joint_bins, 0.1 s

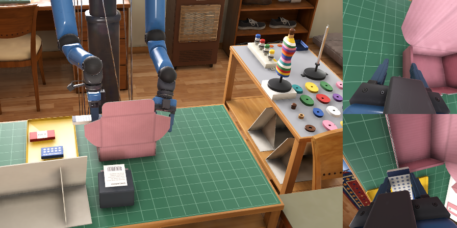R joints -14 13 93 -3 -98 -76, 533 -117 109, 15 -2 -99, 99 -1 15, 54. L joints -3 6 87 14 -53 -6, 617 146 83, 64 -22 -74, -14 -98 17, 60. Torso joints 757. Base. Camera 2059 -242 1190, -79 23 -57, 24 97 6

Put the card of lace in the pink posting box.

122 138 113 128 132 134 120 128 128 128 128 128 128 163 128 128 128 128
